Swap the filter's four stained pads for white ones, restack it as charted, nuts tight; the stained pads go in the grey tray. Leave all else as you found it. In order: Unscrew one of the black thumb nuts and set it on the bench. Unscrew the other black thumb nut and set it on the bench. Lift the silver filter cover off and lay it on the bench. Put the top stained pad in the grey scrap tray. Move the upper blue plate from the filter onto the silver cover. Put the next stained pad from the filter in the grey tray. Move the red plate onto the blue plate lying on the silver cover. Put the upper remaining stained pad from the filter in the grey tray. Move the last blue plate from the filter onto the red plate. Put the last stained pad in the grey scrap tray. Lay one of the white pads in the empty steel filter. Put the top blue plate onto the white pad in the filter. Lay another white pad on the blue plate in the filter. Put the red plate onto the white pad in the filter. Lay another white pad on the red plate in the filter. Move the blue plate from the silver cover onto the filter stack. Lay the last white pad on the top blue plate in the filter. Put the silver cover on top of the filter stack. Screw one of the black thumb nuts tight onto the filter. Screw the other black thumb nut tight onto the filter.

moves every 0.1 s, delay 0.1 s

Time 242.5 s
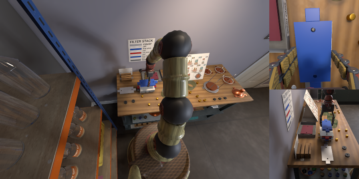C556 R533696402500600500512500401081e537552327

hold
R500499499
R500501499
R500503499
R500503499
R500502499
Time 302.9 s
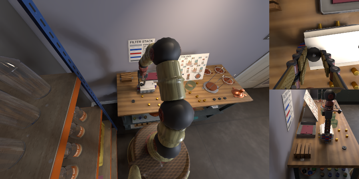C556 R518702400500600500598500482033e530557327

R500499500500556500500
R500499500500555499500
R500499500500555499500
R500499500500555500500
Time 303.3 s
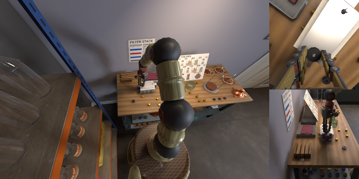C556 R518702400500600500553500415033e530557327

R500499500499556500500
R500499500499556499500
R501499500499555499500
R501498500500555500500
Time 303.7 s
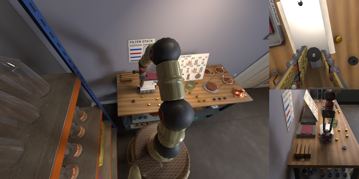C556 R518702401500600500472500404033e530558327

R501498500500556500500
R501498500500556500500
R501498499500551500510
R501498499500532500500
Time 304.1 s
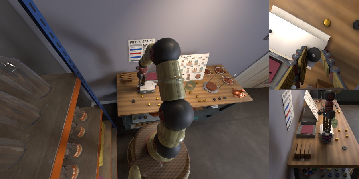C556 R518702400500600500411500454033e530558327

R501498499500512500500
hold
hold
hold
